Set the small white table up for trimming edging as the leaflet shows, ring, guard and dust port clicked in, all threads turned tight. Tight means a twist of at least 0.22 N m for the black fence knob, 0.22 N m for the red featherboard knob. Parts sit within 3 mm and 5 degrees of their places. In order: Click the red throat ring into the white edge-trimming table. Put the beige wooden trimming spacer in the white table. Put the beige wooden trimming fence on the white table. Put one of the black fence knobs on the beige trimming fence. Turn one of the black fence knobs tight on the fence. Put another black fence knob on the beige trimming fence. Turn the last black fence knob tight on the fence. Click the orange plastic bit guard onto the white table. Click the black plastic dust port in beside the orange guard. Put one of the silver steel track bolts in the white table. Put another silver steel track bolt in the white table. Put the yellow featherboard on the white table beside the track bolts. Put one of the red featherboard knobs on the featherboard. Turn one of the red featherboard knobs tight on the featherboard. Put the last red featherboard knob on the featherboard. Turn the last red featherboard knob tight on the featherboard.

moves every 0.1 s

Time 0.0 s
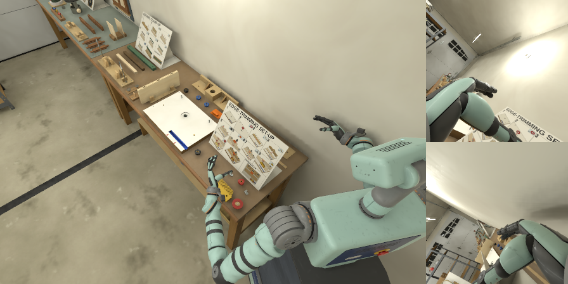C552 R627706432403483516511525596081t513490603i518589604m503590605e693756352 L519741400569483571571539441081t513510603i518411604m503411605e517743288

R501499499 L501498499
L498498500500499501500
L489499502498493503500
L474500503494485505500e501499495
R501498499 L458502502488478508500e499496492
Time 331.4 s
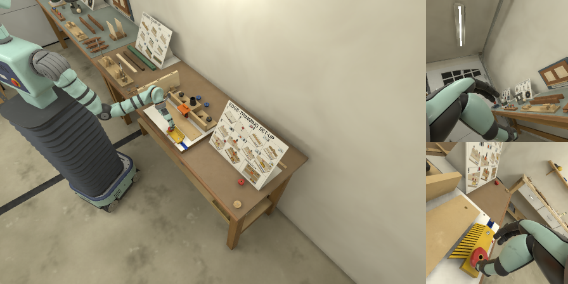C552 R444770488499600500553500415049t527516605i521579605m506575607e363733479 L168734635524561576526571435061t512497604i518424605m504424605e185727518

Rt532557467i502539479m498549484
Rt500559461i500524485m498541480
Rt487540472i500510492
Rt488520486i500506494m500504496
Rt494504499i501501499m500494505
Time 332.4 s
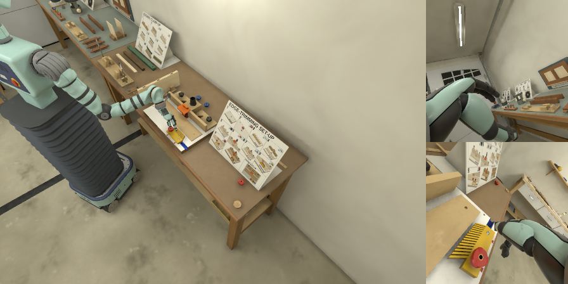C552 R443770488499600500553500415000t537573578i524601598m504538579e363733479 L168734635524561576526571435061t512497604i518424605m504424605e185727518

Rt493496501i500493503
Rt499498500m500500494
R499499501t500498501
R490500506502500501500t500498500m500501497
R480502512504500502500
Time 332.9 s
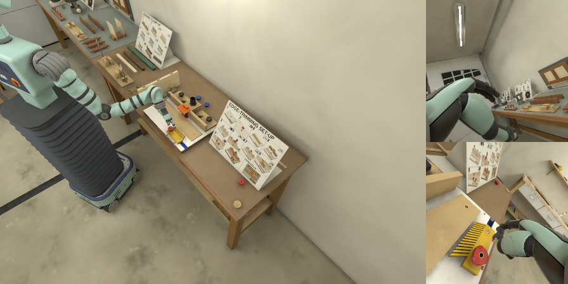C552 R442770490499600501553502415000t528566579i525592602m505534554e361734480 L169734635524561576526571435061t512497604i518424605m504424605e185727518

R472503517505500503500
R468505519506501504500
R472508516506501504500e479506507
R480510512504500503500
R491512507
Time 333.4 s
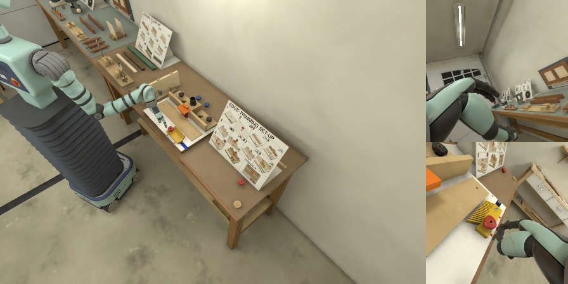C552 R427774499493599511553513416000t527565579i525592602m505534554e350738484 L168734635524561576526571434061t512497604i518424605m504424605e185727518

R499513503
R504508511
R508501519
R516499516
R522499508
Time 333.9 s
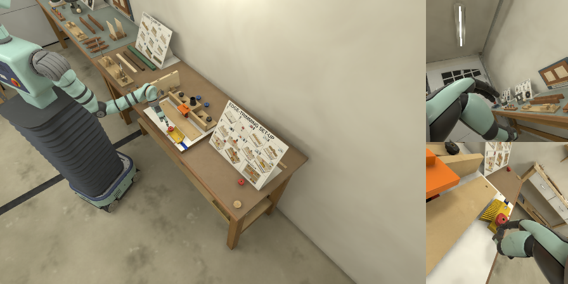C552 R430778505493599511552513416000t527565579i525592602m505534554e354736488 L168734635524561576526571435061t512497604i518424605m504424605e185727518

R522498496
R517499487e514495489
R510499483
R504499482
R498499483
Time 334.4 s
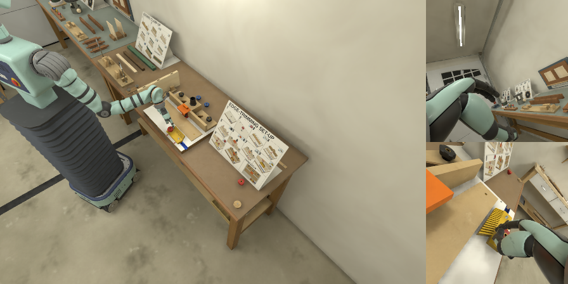C552 R438778499493599511553513416000t527565579i527590603m505534554e360734484 L169734635524561576526571434061t512497604i518424605m504424605e185727518

R493499484
R488499488i495502500
R484499492
R482498499i493498502
R482498506i494495503
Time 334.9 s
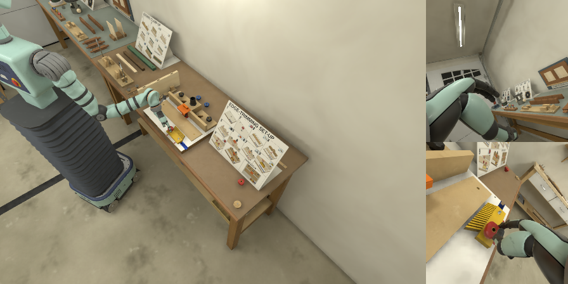C552 R434778494493599511553513416000t527565579i526598600m505534554e354736481 L169734635524561576526571435061t512497604i518424605m504424605e185727518

R485499512i497493502
R488499516i499494502
R495500520i502498500
R504500522
R514499517e516495509
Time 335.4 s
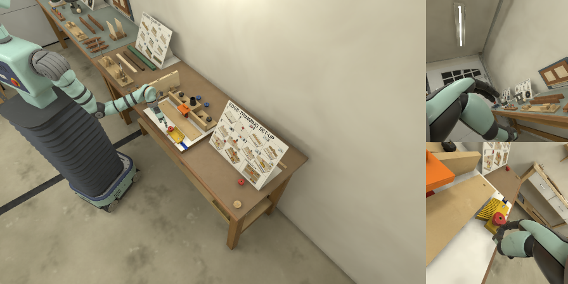C552 R428778504493599511552513416000t527565579i523591602m505534554e351737487 L168734635524561576526571434061t512497604i518424605m504424605e185727518

R521499508i501501500
R521499495
R517498487
R510498483
R504499482
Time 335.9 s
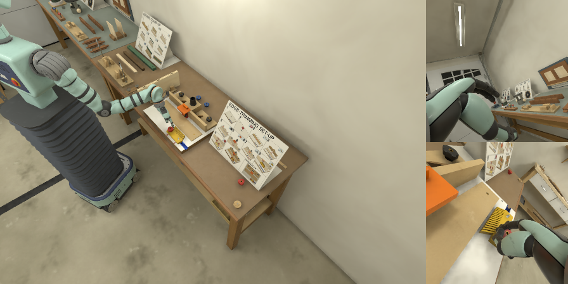C552 R438778501493599511553513416000t527565579i525590603m505534554e360734486 L169734635524561576526571434061t512497604i518424605m504424605e185727518

R498499482
R493499484
R488500487i497502499
R484499492i495500500
R482498499i494498501
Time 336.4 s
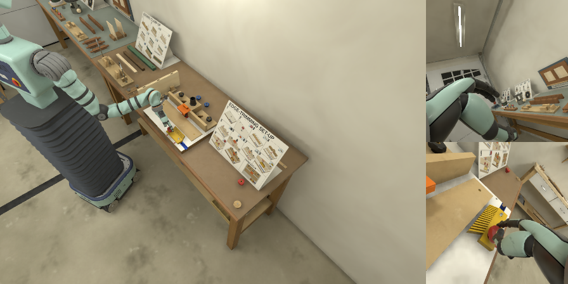C552 R436779495493599511553513416000t527565579i530598599m505534554e355736481 L169734635524561576526571434061t512497604i518424605m504424605e185727518

R482498506i494493503
R484499512i494492504e489503503
R487499517i496491504
R494500521i500496502
R504500522i503500500
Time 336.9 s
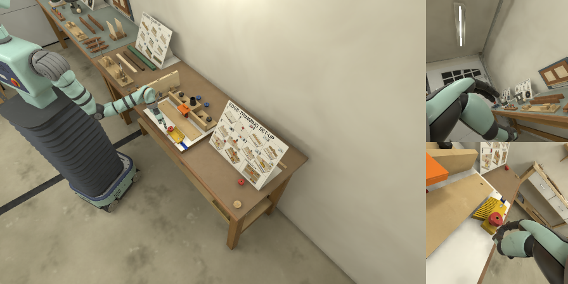C552 R427778501493599511553513416000t527565579i521591603m505534554e351737485 L168734635524561576526571434061t512497604i518424605m504424605e185727518

R514500516
R522499507
R522498496
R517498487
R510499483
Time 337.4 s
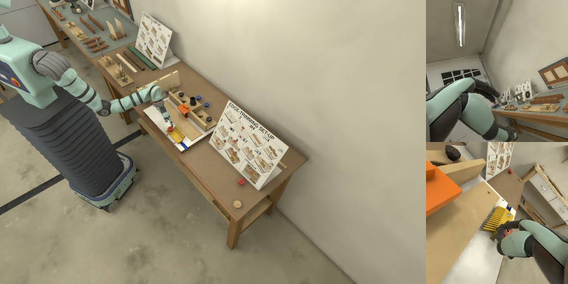C552 R437778503493599511552513416000t527565579i524591602m505534554e359734487 L169734635524561576526571434061t512497604i518424605m504424605e185727518

R503499482
R498499483i499502499
R493499484e493503486
R488499487i497503499
R484499492i495499501
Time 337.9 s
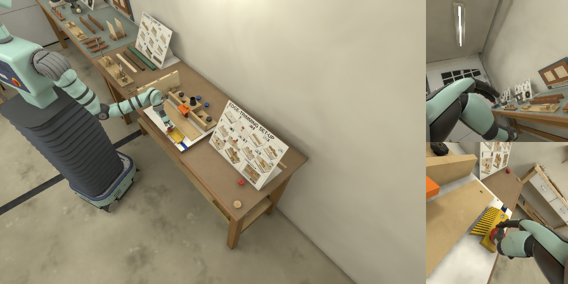C552 R436779495493599511553513416000t527565579i529597600m505534554e357735481 L169734635524561576526571434061t512497604i518424605m504424605e185727518

R482498500
R482498506i494494503
R485499512i496496502
R488499517i497495502
R495500521i501498501
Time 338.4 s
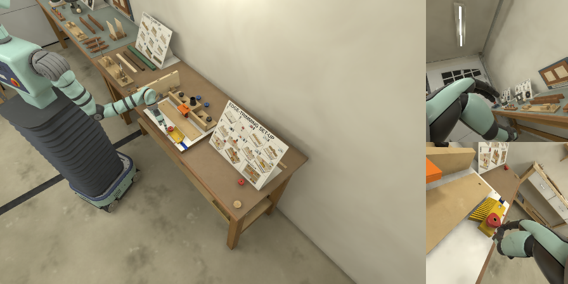C552 R428778499493599511553513416000t527565579i522593602m505534554e350738483 L168734635524561576526571435061t512497604i518424605m504424605e185727518

R504500522
R514499517
R521499508i501500500
R521499495
R517499486e515495489
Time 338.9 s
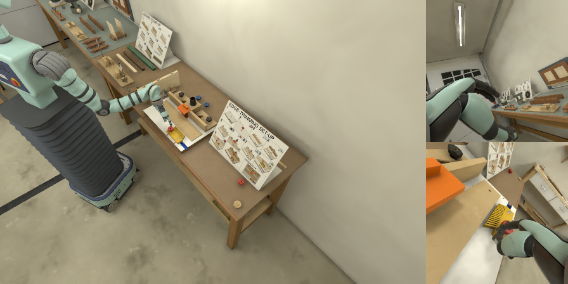C552 R435779504492599511552513416000t527565579i524592602m505534554e358735488 L169734635524561576526571434061t512497604i518424605m504424605e185727518

R510498483
R504498482
R498499482i499503499
R493500483
R488500486i497504498
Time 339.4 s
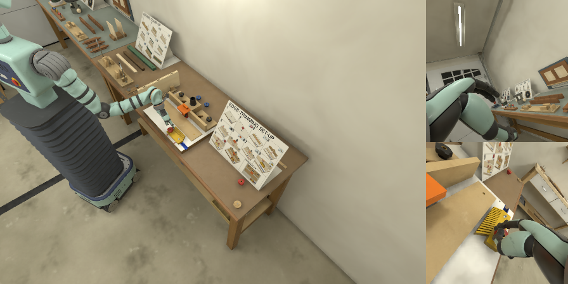C552 R438779498493599511553513417000t527565579i530590603m505534554e358735482 L169734635524561575526571434061t512497604i518424605m504424605e185727518

R483500490i493503499
R481499497i491499501
R480498504i490496503
R481497512i492493504
R485499518i494492504
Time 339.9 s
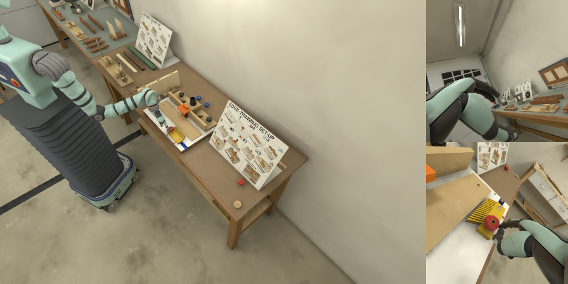C552 R429779496493599511553513416000t527565579i523598599m505534554e351737482 L168734634524561576526571435061t512497604i518424605m504424605e185727518

R494500521i499493503
R502500522i502496502e506498512
R504500515i503498501
Ri502500500
hold
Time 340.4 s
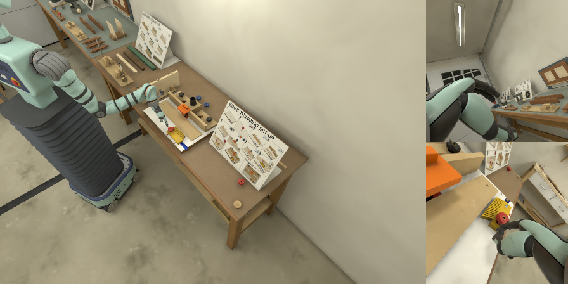C552 R429779505493599511552513416000t527565579i523592602m505534554e352737487 L169734635524561576526571434061t512497604i518424605m504424605e185727518

hold
hold
hold
R512499502
R522499503
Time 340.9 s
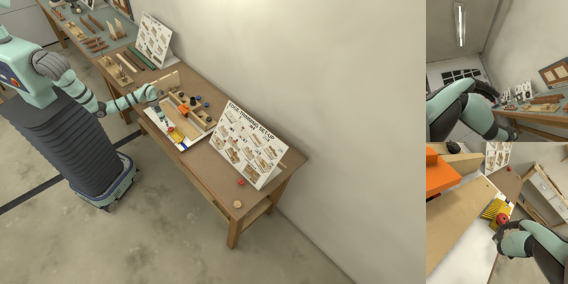C552 R430779505493599511553513416000t527565579i524592602m505534554e354736488 L168734635524561576526571434061t512497604i518424605m504424605e185727518

R522500496
R517499487
R510498483
R504499482
R498499483
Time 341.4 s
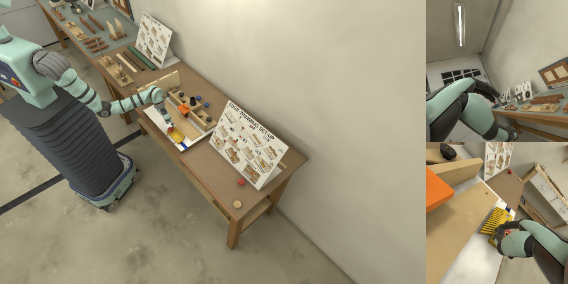C552 R438779500493599511553513416000t527565579i526589603m505534554e360734485 L169734635524561576526571434061t512497604i518424605m504424605e185727518

R493499484i498504499
R488499487i495504499
R484499491
R481499497i491498501e486505496
R481498506i492496502
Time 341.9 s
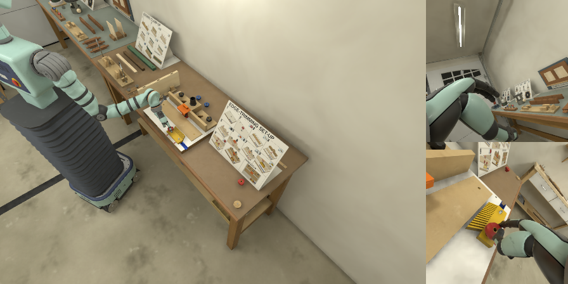C552 R434779494493599511553513416000t527565579i527600598m505534554e354736480 L169733635524561576526571435061t512497604i518424605m504424605e185727518

R483498512i495495502
R487499517i499494503
R495500521i502495502
R504500522i503497501
R515500516
